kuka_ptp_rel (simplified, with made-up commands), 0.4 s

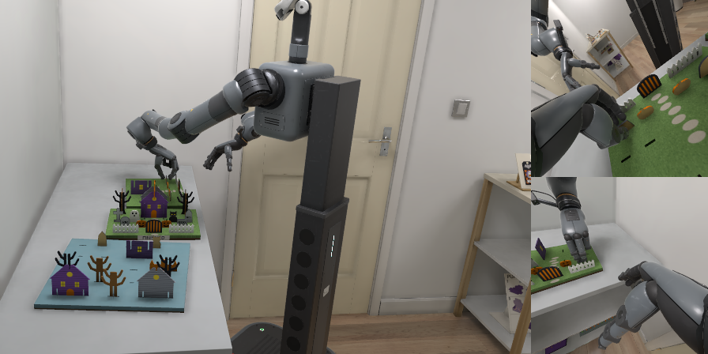R joints 26 72 -59 114 -135 27 -108, 431 -110 77, -10 52 -85, 99 2 -10, 96, tips 17 -13 122, 29 106 123, 6 107 125, -18 107 121. L joints 49 18 -40 53 83 -95 -105, 551 77 51, -4 -5 -100, 70 71 -6, 12, tips 17 -33 123, 25 -62 125, 6 -61 124, -13 -41 59. Torso joints 807. Base. Camera -811 1639 764, 47 -82 -32, -85 -52 9

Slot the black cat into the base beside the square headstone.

R: PTP_REL {A1 -0.10, A2 -0.04, A3 0.14, A4 0.18, A5 -0.25, A6 0.20, A7 0.18}
L: PTP_REL {A1 -9.11, A2 10.71, A3 5.78, A4 24.40, A5 2.41, A6 -3.83, A7 13.30}
L: GRIP(21.0)
L: SET_thumb({thumb_x 0.0, thumb_y 0.4, thumb_z 1.0})
L: SET_middle({middle_x 0.0, middle_y -0.9, middle_z 0.9})
L: SET_ring({ring_x 0.2, ring_y 0.7, ring_z 4.4})
